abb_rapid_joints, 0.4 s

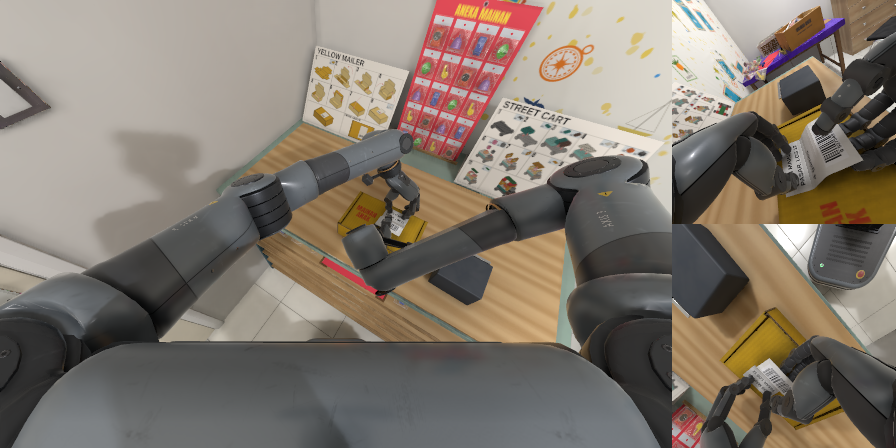R joints 67 49 -109 130 24 -93 -45, 452 -144 126, 88 -42 -24, -24 5 -97, 25, tips 17 26 123, 25 69 125, 6 66 124, -14 68 121. L joints 69 -2 -60 45 95 -70 -62, 518 -191 96, -9 3 -100, 37 93 -1, 28, tips 17 -24 124, 26 -69 125, 6 -68 124, -15 -70 121. Torso joints 765. Base. Head 0 58. Camera 115 1 665, 53 0 -85, 0 -100 0
T_ROB_R: MoveAbsJ [67.5,48.8,-108.7,129.9,23.6,-93.3,-44.8], vmax, fine, tool0;
T_ROB_R: g_MoveTo 25.0;
T_ROB_R: Set_thumb [16.9,25.8,123.3];
T_ROB_R: Set_index [25.5,68.6,124.9];
T_ROB_R: Set_middle [5.6,66.1,123.9];
T_ROB_R: Set_ring [-14.5,68.0,120.8];
T_ROB_L: MoveAbsJ [68.9,-2.2,-60.3,44.7,94.8,-69.7,-62.0], vmax, fine, tool0;
T_ROB_L: g_MoveTo 28.2;
T_ROB_L: Set_thumb [17.1,-24.0,123.9];
T_ROB_L: Set_index [25.6,-69.4,124.7];
T_ROB_L: Set_middle [5.6,-67.9,124.3];
T_ROB_L: Set_ring [-14.6,-69.8,120.9];
Set_torso [764.9];
Set_base [0.0,0.0,0.0];
Set_head [0.1,58.0];

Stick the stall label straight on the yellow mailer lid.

T_ROB_R: MoveAbsJ [66.9,44.4,-109.9,131.9,24.0,-98.6,-40.8], vmax, fine, tool0;
T_ROB_R: g_MoveTo 29.4;
T_ROB_R: Set_thumb [17.0,25.6,123.3];
T_ROB_R: Set_index [25.5,67.8,124.8];
T_ROB_R: Set_middle [5.6,75.9,125.8];
T_ROB_R: Set_ring [-14.4,67.6,121.2];
T_ROB_L: MoveAbsJ [69.5,-4.0,-60.2,41.0,94.9,-70.1,-63.4], vmax, fine, tool0;
T_ROB_L: g_MoveTo 33.1;
T_ROB_L: Set_thumb [17.2,-23.5,124.0];
T_ROB_L: Set_index [26.0,-69.2,124.9];
T_ROB_L: Set_middle [5.6,-77.9,127.3];
T_ROB_L: Set_ring [-15.0,-69.7,121.0];
